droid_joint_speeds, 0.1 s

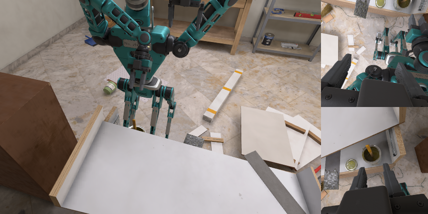R joints 151 -8 -110 111 -73 60 -70, 350 85 307, 59 0 -81, 0 -100 0, 36. L joints 10 144 36 94 -23 115 -145, 237 253 560, 0 0 -100, 0 -100 0, 94. Torso joints 118. Camera 976 353 846, -69 -17 -70, -26 96 3

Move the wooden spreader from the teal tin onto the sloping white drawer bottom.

[-0.48, -0.52, -0.22, 0.03, -0.95, 0.11, 0.88, 0.62, 0.02, -0.03, -0.01, 0.05, 0.00, -0.02, 0.02, 0.00, 0.011]
